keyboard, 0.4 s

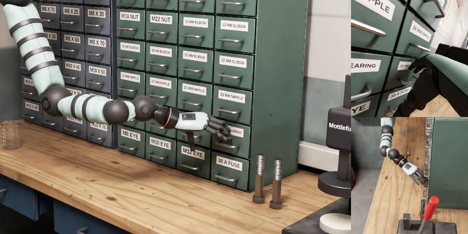R 110 492 1710, 48 82 32, 87 -47 -11, 96, tips 15 -12 123, 26 103 124, 5 106 125, -16 106 122, -40 102 103. Camera 648, 0 24 97, 100 -1 0

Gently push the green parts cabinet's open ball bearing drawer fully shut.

> d4 w5 index -1 -6 2
